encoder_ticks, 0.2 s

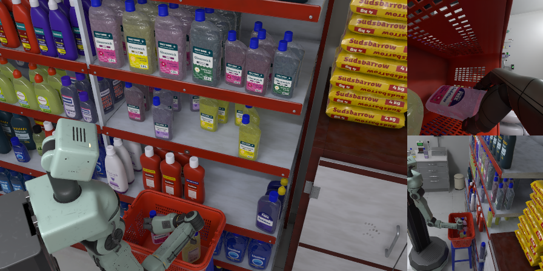R joints -24 7 88 58 -100 -152, 391 356 749, 17 73 -66, -97 23 0, 83, tips 19 9 149, 28 111 153, 6 112 150, -16 111 145. Torso joints 609. Base. Camera -6 -753 2247, 38 67 -64, 87 -50 0
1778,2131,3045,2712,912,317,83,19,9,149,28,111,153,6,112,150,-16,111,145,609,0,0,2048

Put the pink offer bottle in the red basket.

1783,2143,2985,2699,912,255,68,17,38,146,27,102,154,6,96,149,-16,110,145,609,0,0,2048
